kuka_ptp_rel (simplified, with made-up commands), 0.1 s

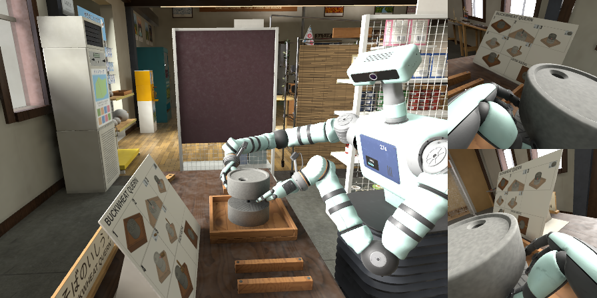R joints 69 56 -47 82 135 -59 32, 604 -107 105, -40 72 -57, 90 42 -9, 27, tips 7 9 104, 15 71 105, 5 26 70. L joints 46 10 -36 123 26 -120 152, 534 -6 106, 53 -62 -59, -72 -69 9, 29, tips 7 -8 104, 15 -70 105, 4 -30 61. Torso joints 147. Base. Camera 784 857 517, -13 -96 -26, -99 14 -2

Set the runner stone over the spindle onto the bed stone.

R: PTP_REL {A1 0.00, A2 -0.02, A3 0.00, A4 -0.06, A5 0.02, A6 -0.03, A7 -0.02}
R: GRIP(25.7)
L: GRIP(27.7)
